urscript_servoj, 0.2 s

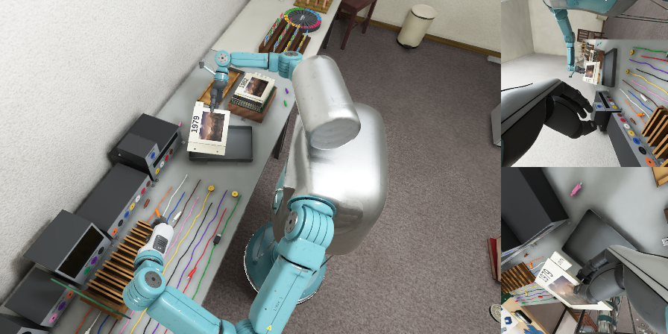R joints 56 61 -52 76 119 -84 85, 477 -295 204, -12 99 -10, 9 -9 -99, 1, tips 15 37 124, 24 53 126, 6 53 125. L joints 27 61 -1 107 114 -73 -94, 468 293 301, 60 -33 -73, 25 94 -21, 15, tips 15 -32 125, 24 -62 125, 6 -62 126. Torso joints 326. Base. Camera 174 541 1110, 8 -55 -83, -97 -22 5
servoj([0.9794, 1.0689, -0.9102, 1.3192, 2.0848, -1.4628, 1.4912]) # right
rq_move(253) # right
set_thumb([0.015, 0.037, 0.124]) # right
set_index([0.024, 0.053, 0.126]) # right
set_middle([0.006, 0.053, 0.125]) # right
servoj([0.4679, 1.0565, -0.0211, 1.8616, 1.9885, -1.2770, -1.6368]) # left
rq_move(215) # left
set_thumb([0.015, -0.032, 0.125]) # left
set_index([0.024, -0.062, 0.125]) # left
set_middle([0.006, -0.062, 0.126]) # left
set_torso([0.326])
set_base([0.000, 0.000, 0.0000])

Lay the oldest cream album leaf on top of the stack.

servoj([0.9958, 1.0733, -0.9233, 1.2929, 2.0714, -1.4968, 1.5437]) # right
rq_move(255) # right
set_thumb([0.017, 0.054, 0.118]) # right
set_index([0.022, 0.046, 0.123]) # right
set_middle([0.006, 0.048, 0.122]) # right
set_index([0.024, -0.062, 0.126]) # left
